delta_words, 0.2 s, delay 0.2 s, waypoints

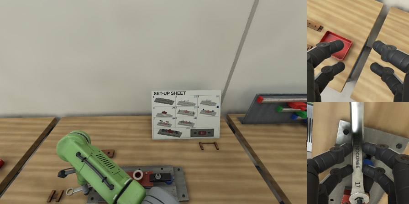R -241 607 268, 0 100 0, -31 0 95, 11, tips 18 -14 146, 18 13 146, -18 13 145, -18 -15 146. L -680 339 268, -31 71 64, 90 0 44, 40, tips 19 28 146, 18 -28 147, -18 -28 147, -18 28 147. Base. Camera 689, 0 58 81, 100 0 0

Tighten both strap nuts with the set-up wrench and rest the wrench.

R left 4 away 12 cw 6 close 11t500525487i500465479m500467480r499537477 L away 1 tipaway 0 open 1t500500500i500500500m500500500r500500500 B500500500
